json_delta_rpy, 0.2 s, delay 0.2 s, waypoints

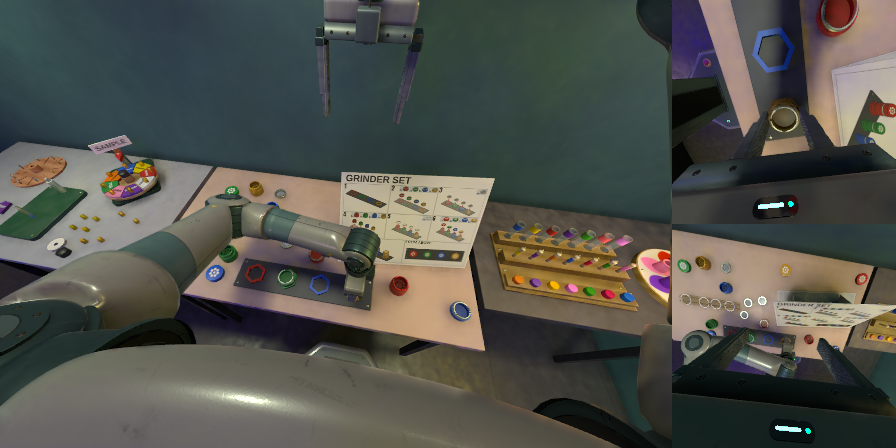R 564 39 1279, 0 0 -100, 0 -100 0, 128. L 366 1 834, 0 0 -100, 100 -2 0, 55. Base. Head 10 55. Camera 127 13 1517, 56 10 -82, 17 -98 0

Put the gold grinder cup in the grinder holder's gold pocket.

{"right": {"position": {"x": 0.0, "y": 0.3, "z": 0.0}, "rotation": {"roll": 0.0, "pitch": -0.1, "yaw": 0.0}}, "left": {"position": {"x": 0.0, "y": 0.1, "z": -5.8}, "rotation": {"roll": -0.1, "pitch": 0.0, "yaw": -0.1}, "grip": 0.35}, "base": {"forward": -0.3, "left": -0.4, "turn_left": 0.0}, "head": {"pan": 0.2, "tilt": 0.0}}
